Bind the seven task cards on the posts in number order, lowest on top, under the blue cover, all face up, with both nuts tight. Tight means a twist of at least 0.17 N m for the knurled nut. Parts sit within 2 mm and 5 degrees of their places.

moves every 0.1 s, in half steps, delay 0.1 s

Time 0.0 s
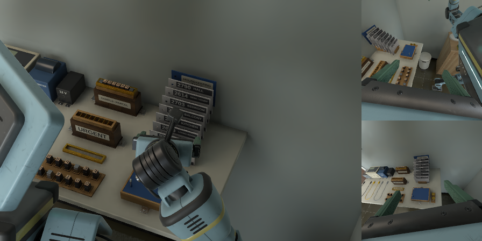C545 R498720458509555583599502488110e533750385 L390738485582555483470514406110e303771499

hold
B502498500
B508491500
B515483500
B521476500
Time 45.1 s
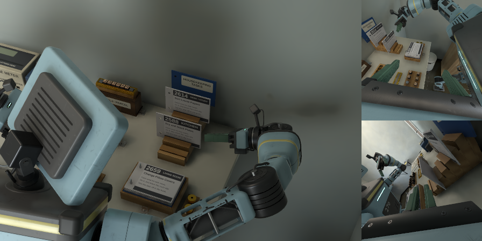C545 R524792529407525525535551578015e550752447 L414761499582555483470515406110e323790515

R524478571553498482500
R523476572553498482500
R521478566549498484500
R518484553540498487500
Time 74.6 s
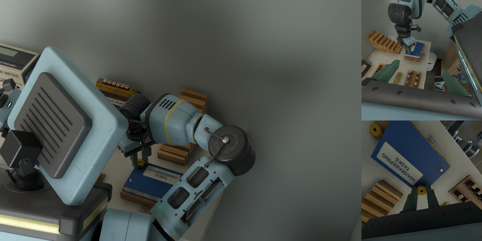C545 R473805510500600500407500463022e533736463 L414761499582555483470515406110e323790515

R501502498500620497500
R503502500500620497500e488478496
R503502500500620497500
R503502500500620497500
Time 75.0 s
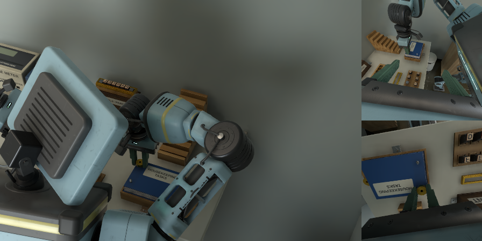C545 R473806510499600500413499549022e531731462 L414761499582555483470515406110e323791515

R503502500500620497500
R504502498500620497500e482472494
R504502498498620496500
R504502498498618496500e484480498
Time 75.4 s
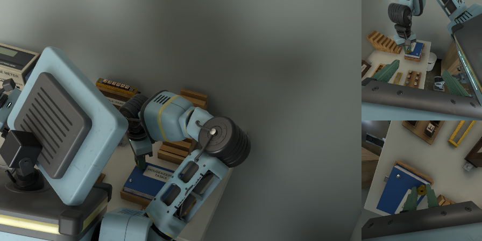C545 R473806510499600501473499596022e528727461 L414761499582555483470515406110e323790515

R504502498498616496500e493492500
R504502498500614497500e497498500
R504502498500614497500e497498500
R504502498498614496500e497496500
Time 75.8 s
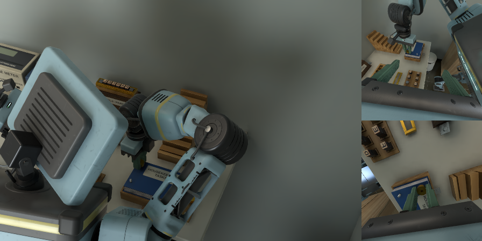C545 R473806511499600501564500577022e526724460 L414761499582555483470514406110e323790515

R502502497498614496500e498500503
R502502497500614497500e499500502
R502502497500614497500e499500502
R502502497498614496500e497496500
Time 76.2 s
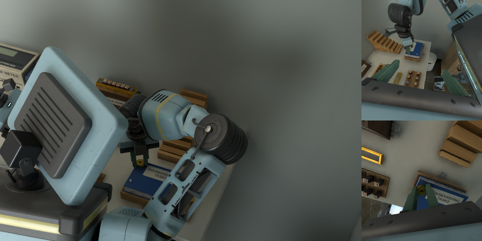C545 R473806511499600501599501512022e526724460 L414761499582555483470514406110e323790515

R502502497500614497500e497498500
R502502497500614497500e499500502
R502502497498614496500e498500503
R502502497498614496500e496498502
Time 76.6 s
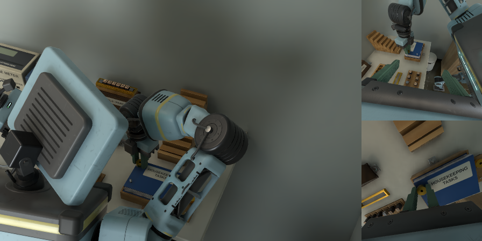C545 R473806511499600501575501433022e526724460 L414761499582555483470514406110e323790515

R502502497498614496500e496498502
R502502497500614497500e499500502
R501500498498614499500e499500502
R501500498498600499500e498500503
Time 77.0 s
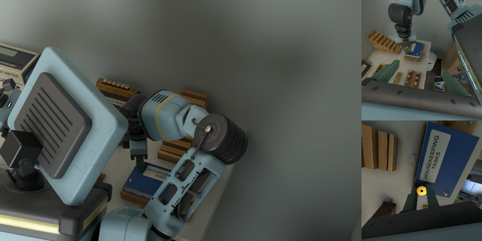C545 R473806510499600501488501401022e526724460 L414761499582555483470515406110e323790515

R501500498498558499500
R501500498498520499500
hold
hold
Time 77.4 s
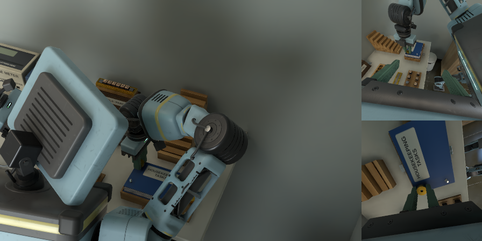C545 R473806510499600501453500412022e526724460 L414761499582555483470515406110e323790515

R501502498498452499510e520534510
R501500498498406499509e529550514
R503500500499390502500
R500500500499388502500
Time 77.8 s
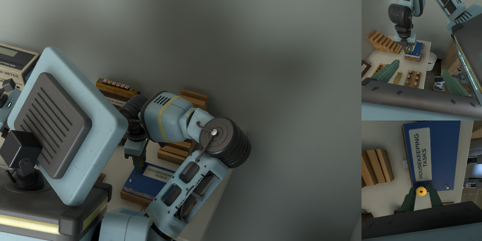C545 R473806510500600500486500401031e529729461 L414761499582555483470514406110e323791515

R497500500500388500500e511526508
R499500502500388500500
R502500501499388502500
R500500500499388502500e509522504
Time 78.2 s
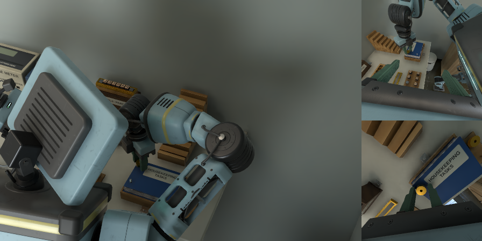C545 R473806510500600500573500431031e532736463 L414761499582555483470515406110e323790515

R500500500499388502500
R500500500499388502500e508522506
R500500500500388500500
R500500500500388500500e506520505
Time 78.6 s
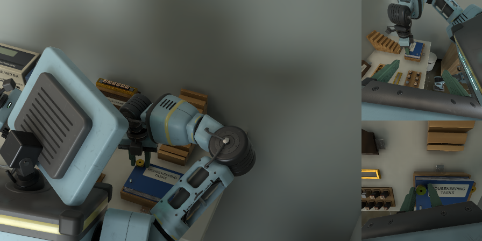C545 R473806510500600500600500498031e534739464 L414761499582555483470515406110e323790515

R500500500499388502500
R500500500499388502500
R500500500499388502500e506520505
R498500499499388502500
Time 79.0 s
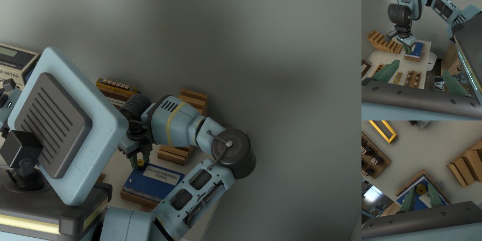C545 R473806510501600500559500580031e535744465 L414761499582555483470515406110e323790515

R500502500499388502500
R500500500499388502500e506518502
R500500500499388502500
R502500501499388502500e506518502
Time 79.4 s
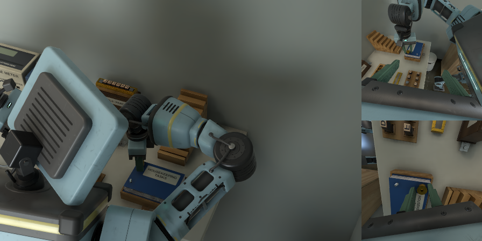C545 R473806510500600500479500598031e536748466 L414761499582555483470515406110e323791515

R500500500499388502500
R500500500499390502500
R500500500500392500500
R500500500500392500500
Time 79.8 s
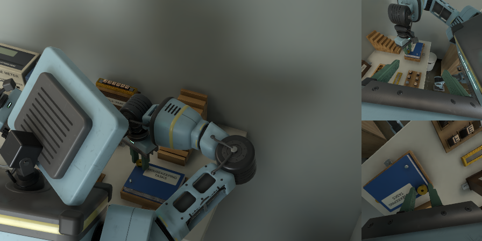C545 R473806510500600500413500550031e537750466 L414761499582555483470515406110e323790515

R498500499499390502500e503514502
R500500500499394502500
R502500501500432500500
R500500500500480500482
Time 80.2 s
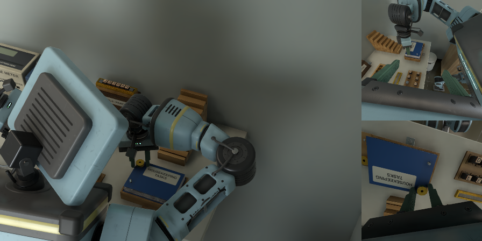C545 R473806510500600500402500481031e537751466 L414761499582555483470515406110e323791515

R498500499500540500500e500498500
R500500500501592498500
R502500501501614498500e497486498
R502500501501618498500
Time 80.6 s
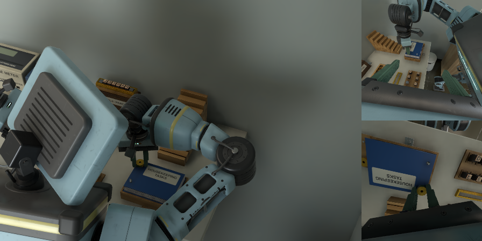C545 R473806510500600500401500515022e537750466 L414761499582555483470515406110e323791515

R503500500500620497500e497486498
R503500500500620497500
R503500500500620497500e497486498
R504500498500620497500
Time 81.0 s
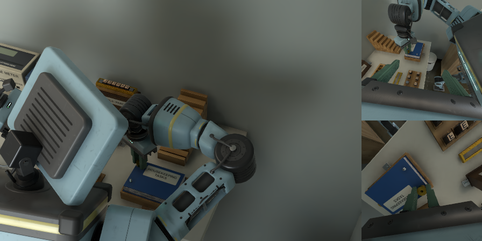C545 R473806510499600500441499580022e536747466 L414761499582555483470514406110e323790515

R504500498500620497500e495482496
R504500498500620497500
R504500498500620497500e496482495
R504500498498620496500
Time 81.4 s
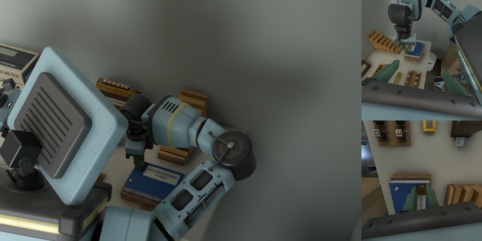C545 R473806510499600501526500597022e535743465 L414761499582555483470515406110e323790515

R505500496498618496500e492480497
R505500496500620497500
R504500495500620497500e492482497
R504500495498620496500
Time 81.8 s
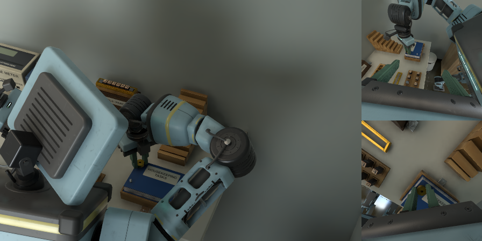C545 R473806511499600501592501540022e534739464 L414761499582555483470514406110e323790515

R504500495498618496500
R504500495498618496500e488476496
R501500496498620496500
R501500496500620497500e485474496
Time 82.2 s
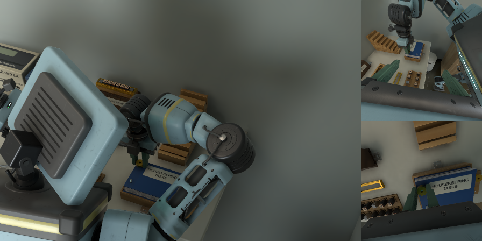C545 R473806511499600501589501454022e532735463 L414761499582555483470514406110e323790515

R501500496500620497500
R501502496500620497500e484474495
R500502497500620497500
R500500497498612499500
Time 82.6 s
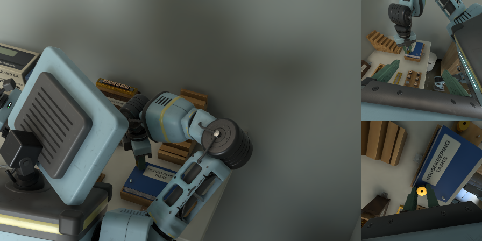C545 R473806510500600501518501402022e529729461 L414761499582555483470515406110e323791515

R500500497498574499500e487482498
R501500498498528499500
hold
hold
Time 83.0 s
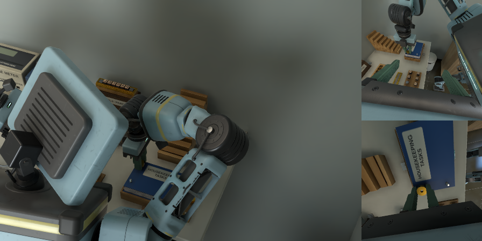C545 R473806510500600501464501407022e527725460 L414761499582555483470514406110e323790515

R500500500497452500510e520534510
R500500500497406500509
R500502500499390502500e518534509
R498500499499388502500
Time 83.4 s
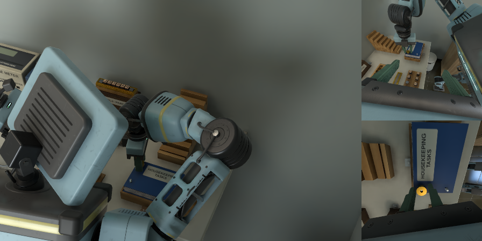C545 R473806510500600500498500400031e530730462 L414761499582555483470514406110e323791515

R500500500500388500500e514526505
R500500500500388503500
R500500500499388502500
R500500500500388500500e507522508
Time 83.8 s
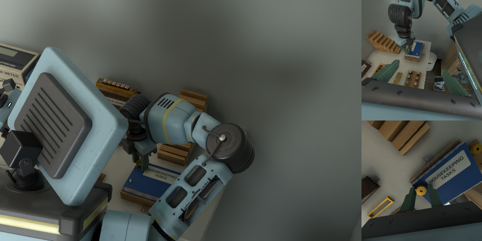C545 R473806510500600500580500440031e533736463 L414761499582555483470515406110e323790515

R500500500499388502500
R500500500499388502500
R499500502499388502500e506518505
R500500500499388502500
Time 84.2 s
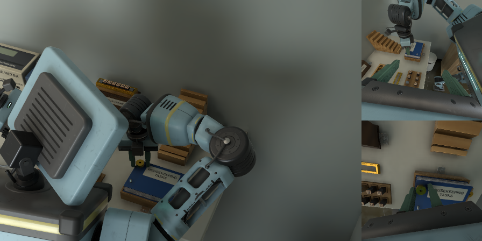C545 R473806510500600500600500510031e534739464 L414761499582555483470515406110e323790515

R500500500499388502500e508520503
R500500500499388502500
R500500500499388502500e506522505
R500500500500388503500
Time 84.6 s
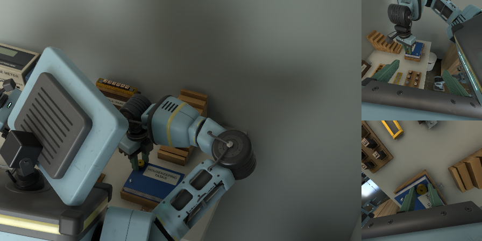C545 R473806510500600500550500587031e536745465 L414761499582555483470515406110e323790515

R500502500499388502500
R500500500500388500500e502514504
R500498500499388502500
R500500500499390502500e506518502
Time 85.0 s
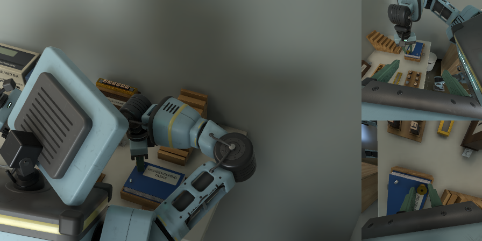C545 R473806510500600500478500598031e536747466 L414761499582555483470515406110e323791515

R499500502499392502500
R500502500499392502500
R500500500499390502500
R500500500500390500500
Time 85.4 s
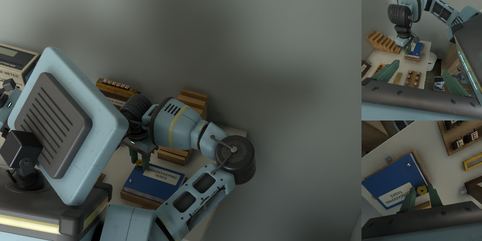C545 R473806510500600500413500550031e537750466 L414761499582555483470515406110e323790515

R500500500500390500500e499510504
R500500500499394502500
R500500500499430502500
R500500500500478500482
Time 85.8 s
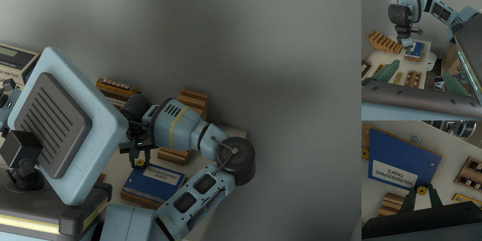C545 R473806510500600500404500471031e537752467 L414761499582555483470515406110e323790515

R500500500501538498500e500500500
R500500500501586498500
R500500500500608500500e500490497
R500500500501612498500
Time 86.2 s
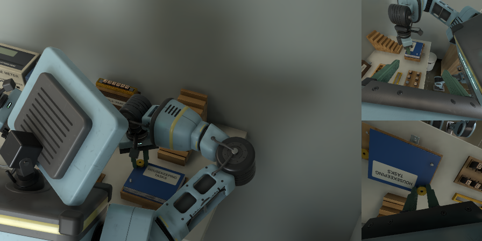C545 R473806510500600500400500490022e537751467 L414761499582555483470514406110e323791515

R503500500501612498500e497488498
R503500500501612498500
R503500500500612497500e497486498
R503500500500612497500
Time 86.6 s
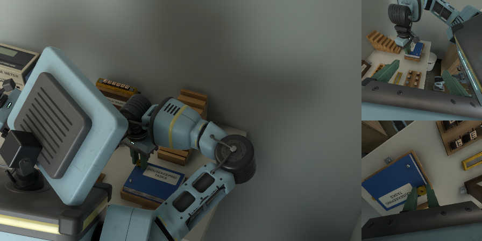C545 R473806510499600500434500575022e536747466 L414761499582555483470514406110e323790515

R503500500500612497500e497486498
R504500498500612497500
R504500498500612497500e496482495
R504500498500612497500
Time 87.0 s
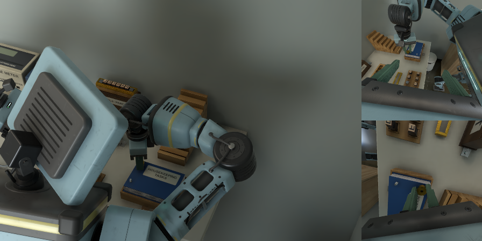C545 R473806510499600500513500599022e536744465 L414761499582555483470515406110e323790515

R504500498500612497500e495484496
R504500498498612496500
R504500498498612496500e491480498
R502500497498612496500
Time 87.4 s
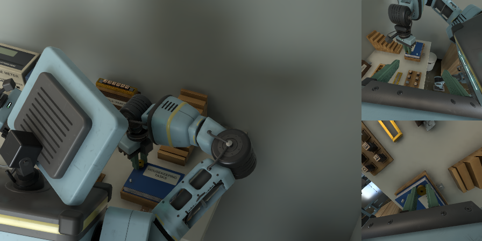C545 R473806511499600500583501556022e534740464 L414761499582555483470514406110e323790515

R502500497500612497500e492482497
R502500497500612497500
R502500497500610497500e491478496
R502500497498612496500
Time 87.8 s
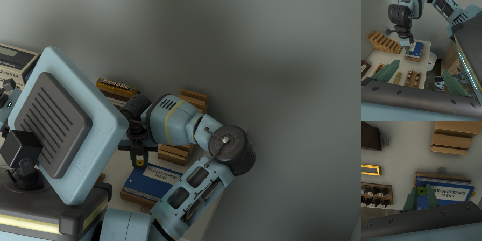C545 R473806511499600501597501476022e533736463 L414761499582555483470514406110e323790515

R502500497498612496500e487476498
R502500497500612497500
R501500496500612497500e485476496
R501500496498612496500
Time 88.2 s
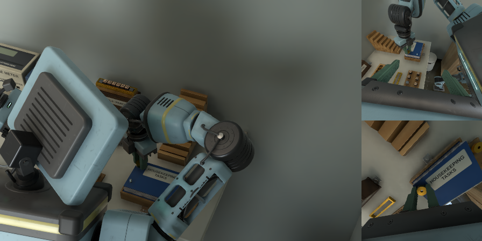C545 R473806511499600501556501417022e531732462 L414761499582555483470514406110e323790515

R501500498500610497500e482474497
R501500498500606497500
R501500498498570499500
R501500498498526499500
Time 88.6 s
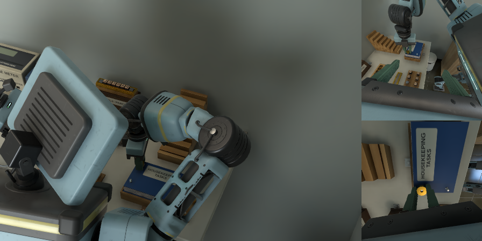C545 R473806510500600501476501403022e528726461 L414761499582555483470515406110e323790515

hold
hold
R501500498498454499510e518534509
R501500498498406499509e528550513
